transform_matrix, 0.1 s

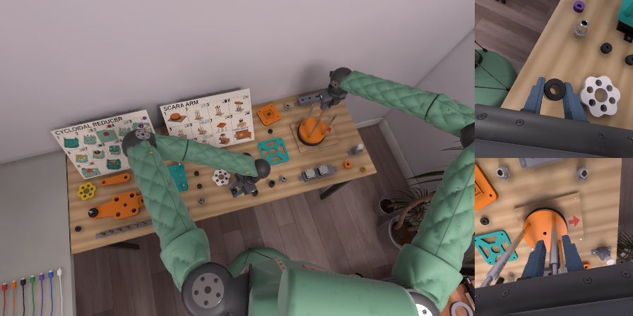R 882 -181 218, 0 0 -100, 33 -94 0, 28. L 470 224 63, -35 54 -77, 84 54 0, 29. Base. Camera 170 178 1329, 35 3 -94, 8 -100 0
right matrix: 0.942 0.334 0.000 0.882 0.334 -0.942 -0.002 -0.181 -0.001 0.001 -1.000 0.218; gripper: 0.028
left matrix: -0.412 0.842 -0.347 0.470 0.649 0.539 0.537 0.224 0.640 -0.004 -0.769 0.063; gripper: 0.029
base: 0.000 0.000 0.000

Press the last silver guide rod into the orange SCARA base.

right matrix: 0.942 0.335 -0.001 0.883 0.335 -0.942 -0.002 -0.181 -0.002 0.002 -1.000 0.218
left matrix: -0.335 0.898 -0.285 0.496 0.690 0.439 0.576 0.192 0.642 -0.003 -0.766 0.100; gripper: 0.019
base: 0.000 0.000 0.001
